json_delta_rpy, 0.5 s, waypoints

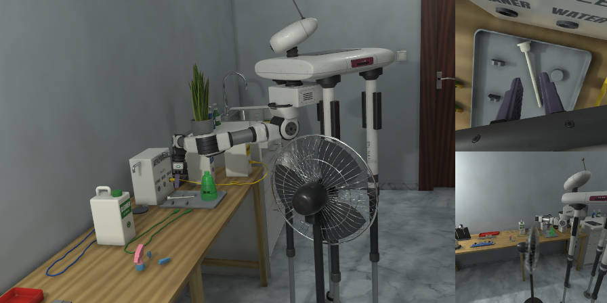R 592 -443 83, 16 -6 -98, -42 -91 -1, 25. Base. Camera 1477 1562 786, -50 -83 -25, -84 53 -9

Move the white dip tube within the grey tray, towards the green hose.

{"arm": {"position": {"x": 2.8, "y": 0.8, "z": -64.0}, "rotation": {"roll": -0.1, "pitch": -0.1, "yaw": 0.0}}, "base": {"forward": 0.1, "left": -0.2, "turn_left": 0.0}}
